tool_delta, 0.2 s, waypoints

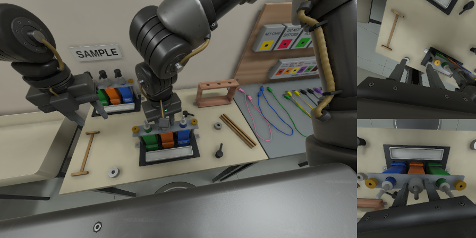R -50 372 243, 0 100 0, -92 0 -40, 41. L -251 280 206, 0 100 0, 92 -1 38, 53. Base. Camera 1315, 0 81 58, 100 0 0

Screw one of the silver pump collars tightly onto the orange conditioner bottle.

R500500500500500540491 B500500500
